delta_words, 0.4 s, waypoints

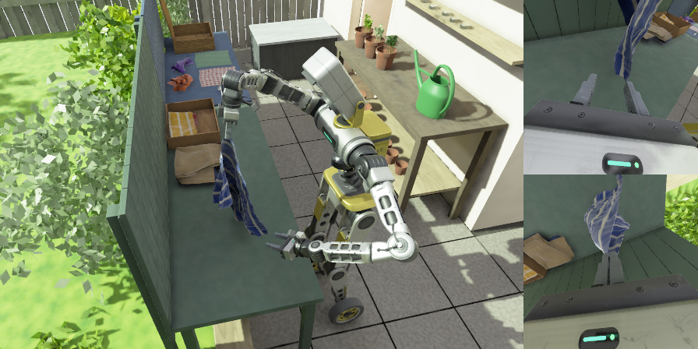R -143 783 1099, -18 98 -10, 7 -9 -99, 1. L 13 1170 926, -75 37 55, 59 0 81, 50. Base. Camera 2112, -2 66 75, 100 3 0

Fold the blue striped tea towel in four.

R left 1 up 6 near 13 tipnear 2 cw 8 close 1 L right 0 B500500500
